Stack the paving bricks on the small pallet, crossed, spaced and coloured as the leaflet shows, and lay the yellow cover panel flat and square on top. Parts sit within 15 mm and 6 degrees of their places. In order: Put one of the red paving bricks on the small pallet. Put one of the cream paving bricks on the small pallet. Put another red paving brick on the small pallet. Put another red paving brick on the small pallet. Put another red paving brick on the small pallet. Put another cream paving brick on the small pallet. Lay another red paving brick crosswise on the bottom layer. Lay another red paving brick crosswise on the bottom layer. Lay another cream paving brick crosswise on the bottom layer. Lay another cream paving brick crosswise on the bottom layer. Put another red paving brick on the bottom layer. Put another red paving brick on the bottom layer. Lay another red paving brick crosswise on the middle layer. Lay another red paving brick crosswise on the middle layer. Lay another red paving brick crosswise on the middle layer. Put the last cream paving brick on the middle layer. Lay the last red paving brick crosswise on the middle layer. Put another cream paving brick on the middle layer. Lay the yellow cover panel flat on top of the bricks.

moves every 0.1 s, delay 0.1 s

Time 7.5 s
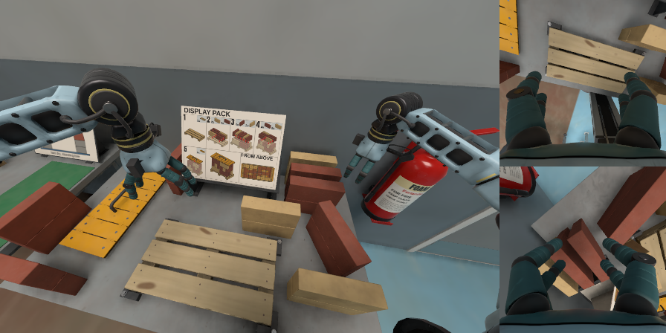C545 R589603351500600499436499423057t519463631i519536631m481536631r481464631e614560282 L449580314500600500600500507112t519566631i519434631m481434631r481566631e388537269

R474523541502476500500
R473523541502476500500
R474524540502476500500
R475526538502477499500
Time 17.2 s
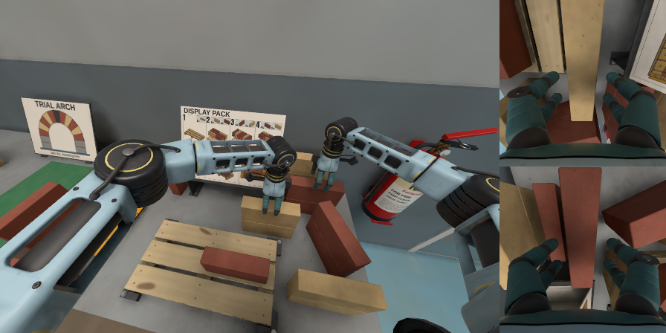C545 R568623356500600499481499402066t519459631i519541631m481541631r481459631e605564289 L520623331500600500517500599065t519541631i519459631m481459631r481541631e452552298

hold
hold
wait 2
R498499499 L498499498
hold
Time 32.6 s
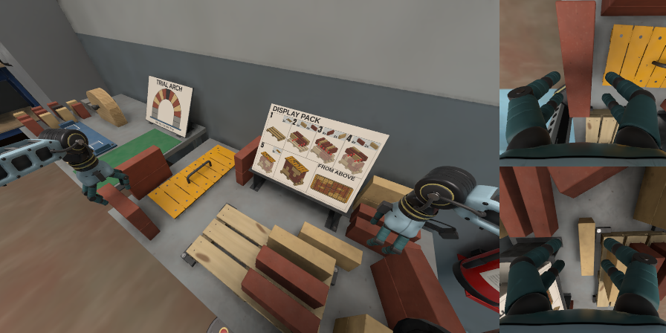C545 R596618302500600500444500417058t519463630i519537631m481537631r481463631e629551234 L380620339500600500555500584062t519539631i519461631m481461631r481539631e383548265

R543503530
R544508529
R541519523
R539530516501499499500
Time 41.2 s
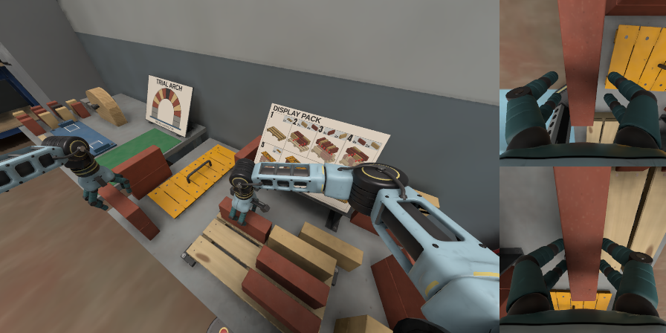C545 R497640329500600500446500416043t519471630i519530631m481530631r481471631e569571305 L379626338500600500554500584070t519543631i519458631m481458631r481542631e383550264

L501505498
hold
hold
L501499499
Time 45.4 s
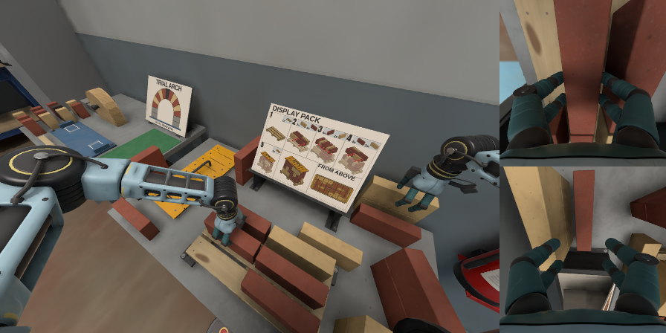C545 R637617336506599510447511416062t519461631i519539631m481539631r481461631e627554256 L485641312500600500554500584043t519529630i519470631m481470631r481529631e418553294

R535509532505501496500
R526509524
R514506514
R507502506
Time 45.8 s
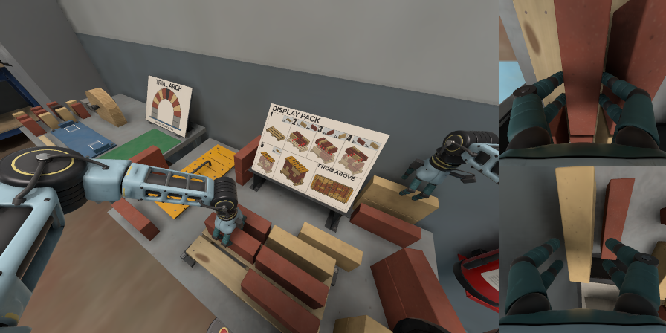C545 R649621347508599514446516417062t519461631i519539631m481539631r481461631e623557267 L485641312500600500554500584043t519529630i519470631m481470631r481529631e418553294

hold
hold
hold
hold
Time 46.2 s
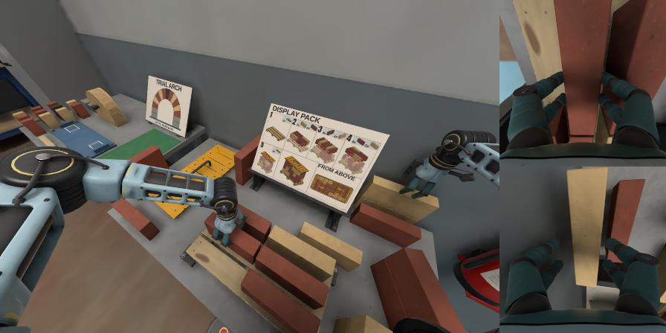C545 R650621349510598515446517417062t519461631i519539631m481539631r481461631e622557267 L485641312500600500554500584043t519529630i519470631m481470631r481530631e418553294

hold
hold
R499498498
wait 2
R498515498
R498529498500499500500
R498531498e495506507
R499520498
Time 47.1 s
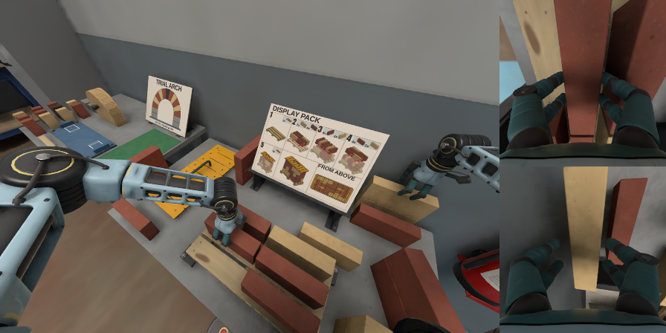C545 R650627349509599514447517417062t519461631i519539631m481539631r481461631e622559269 L485641312500600500554500584043t519529630i519470631m481470631r481530631e418553294

R499508498
R499502498
hold
hold
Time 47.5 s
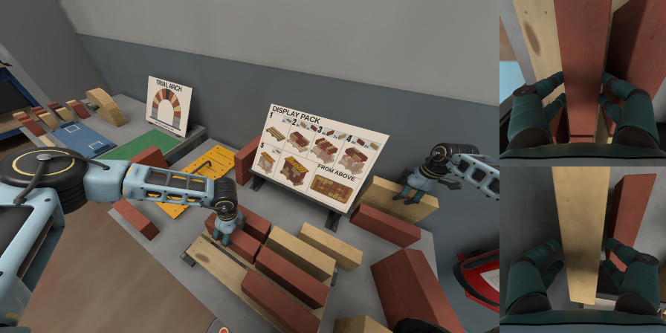C545 R650632348509599514447517417062t519461631i519539631m481539631r481461631e621559269 L485641312500600500554500584043t519529630i519470631m481470631r481530631e418553294

hold
R499499498t500512499i500488500m500488500r500512500 L500502498t500484496i500525492m500525492r500475492
R499500498t500512499 L500501498t500501500i500501500m500499500r500499500
Rt500512500i500488500m500488500r500512500 L500500498t500502500i500498500m500498500r500502500
Rt500504499i500493499m500493499r500507499 L500497498t500504500i500496500m500496500r500504500
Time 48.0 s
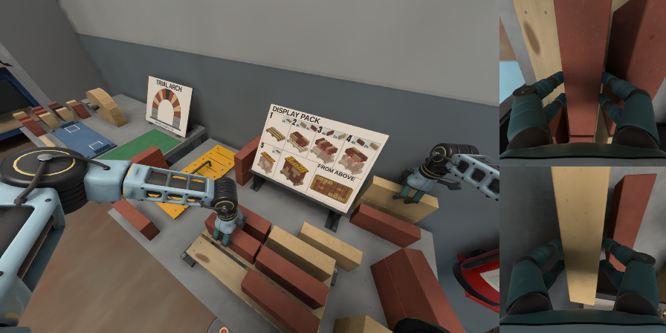C545 R650632349509598515447517417048t519468631i519532631m481532631r481468631e621559269 L485641312500600500554500584045t519530630i519469631m481469631r481530631e418553295

Rt500517496i500475493m500475493r500526493 L499487499t500507500i500492500m500492500r500508500
R499498498t500528489i500459482m500459482r500541481 L497476500t500508500r500508500
R498488496t500531488i500455479m500456479r500545478 L490471501500499500500t500505500i500495500m500495500r500505500
R497475492i500456479 L480472503t500502501i500498500
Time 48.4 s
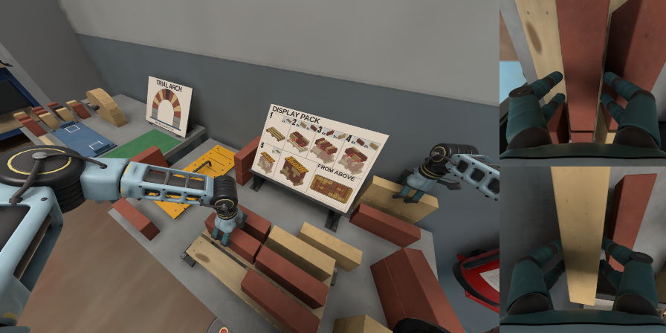C545 R650632349509599515447517417045t519470631i519530631m481530631r481470631e621559270 L485638312500600500554500584059t519537630i519463631m481463631r481537631e417552294

R494461480 L464479507t500500501
R488448466t500529489i500455478m500456478 L449487509
R482439450 L436494511
R477442443 L431498512
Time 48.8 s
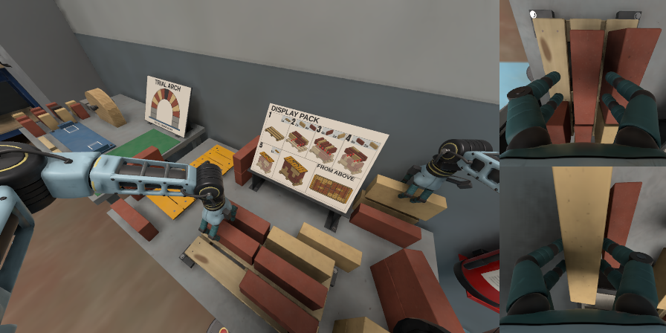C545 R647622341510599514447517417044t519471630i519531631m481531631r481471631e625554255 L472630314500600500554500584062t519539631i519461631m481461631r481539631e402547286

R473450442 L431502514e464500471
R470460443 L431504515e470499472
R464465446 L431507516
R457467449 L431508515
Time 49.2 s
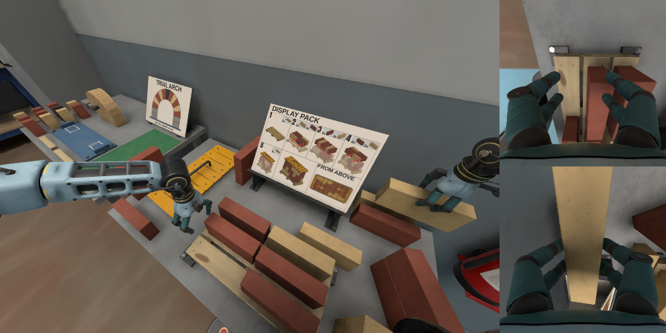C545 R639608323510598515447518417044t519471630i519531631m481531631r481471631e628551235 L450630320501600500554500584062t519539631i519461631m481461631r481539631e391547276

R448470455e496500462 L430510514
R441473463e495502473 L430512514
R435477475e498502489 L431513515
R432481486e501501505 L432514515
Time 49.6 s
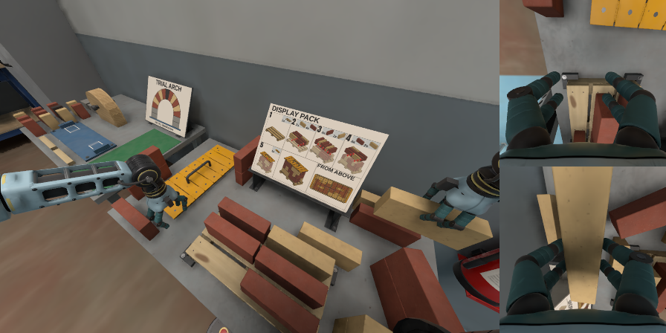C545 R623601309510598515447518417044t519471630i519531631m481531631r481471631e627552224 L427634326501600500554500584062t519539631i519461631m481461631r481539631e384549268

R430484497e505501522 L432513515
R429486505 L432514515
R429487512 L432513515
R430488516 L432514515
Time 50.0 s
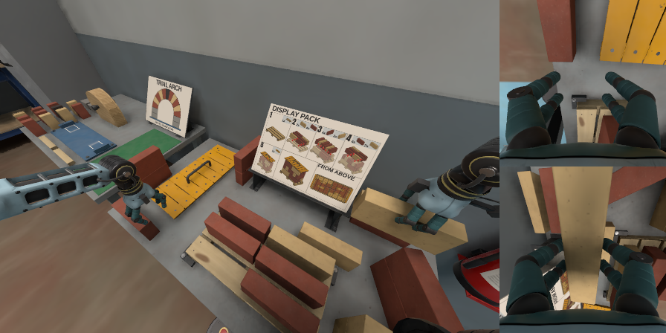C545 R600597308510598515447518417044t519471630i519531631m481531631r481471631e628552234 L405638331501600499554500584062t519539631i519461631m481461631r481539631e382552265

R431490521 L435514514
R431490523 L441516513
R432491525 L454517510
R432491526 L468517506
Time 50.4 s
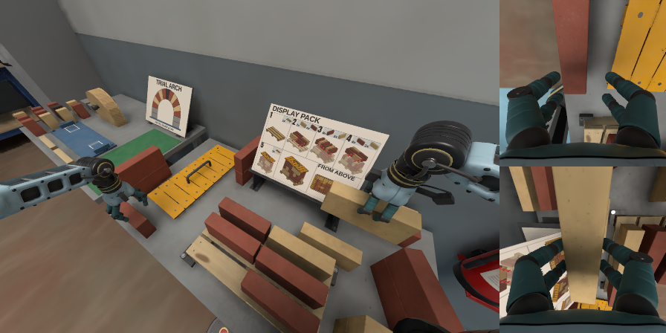C545 R578596315510598514447517417044t519471630i519531631m481531631r481471631e626552258 L384644336501600499554500584062t519539631i519461631m481461631r481539631e384556267

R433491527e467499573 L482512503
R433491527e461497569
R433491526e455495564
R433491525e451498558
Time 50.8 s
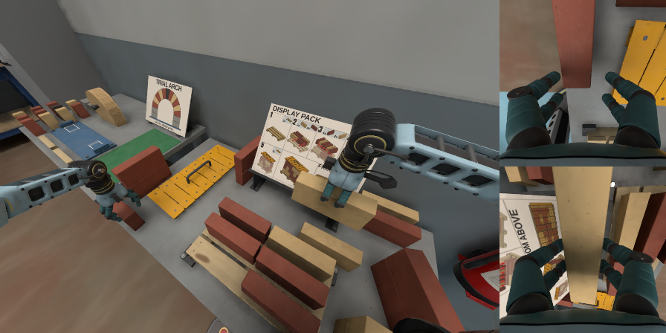C545 R556596324510599514447517417044t519471630i519531631m481531631r481471631e614552281 L378647337500600500554500584062t519539631i519461631m481461631r481539631e386558268

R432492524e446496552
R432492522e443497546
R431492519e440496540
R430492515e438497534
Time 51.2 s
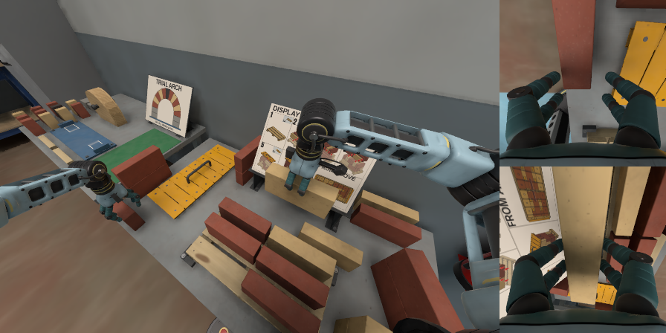C545 R534596333510599513447517417044t519471630i519531631m481531631r481471631e596551297 L378647337500600500554500584062t519539631i519461631m481461631r481539631e386558268

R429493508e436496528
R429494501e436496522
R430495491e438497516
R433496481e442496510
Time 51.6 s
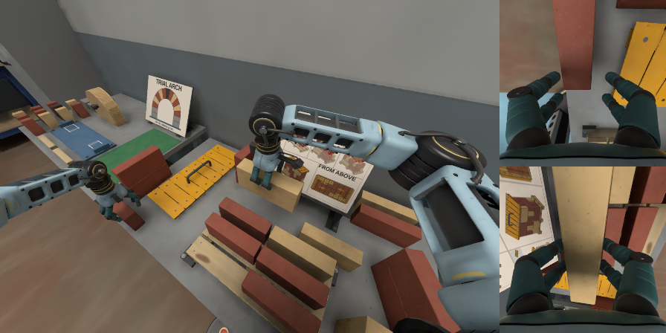C545 R510596336510599514447517417044t519471630i519531631m481531631r481471631e575551305 L378648337500600500554500584062t519539631i519461631m481461631r481539631e386558268

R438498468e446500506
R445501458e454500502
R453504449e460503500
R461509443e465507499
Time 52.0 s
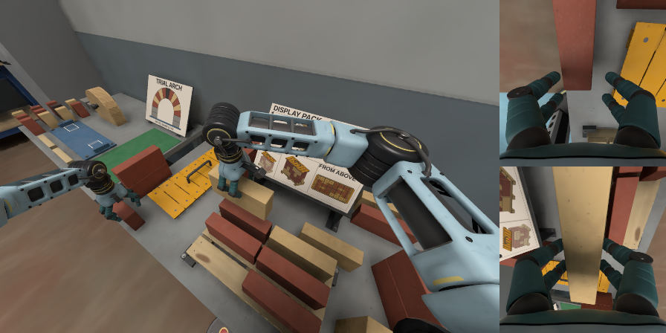C545 R492598328510598514447518417044t519471630i519531631m481531631r481471631e562551307 L378648337500600500554500584062t519539631i519461631m481461631r481539631e387558268

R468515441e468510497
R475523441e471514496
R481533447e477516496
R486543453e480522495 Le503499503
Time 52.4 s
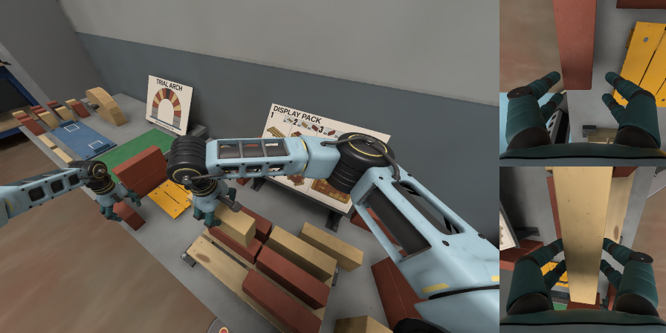C545 R480605310510598515447518417044t519471630i519531631m481531631r481471631e551555306 L378648337500600500554500584062t519539631i519461631m481461631r481539631e387558268

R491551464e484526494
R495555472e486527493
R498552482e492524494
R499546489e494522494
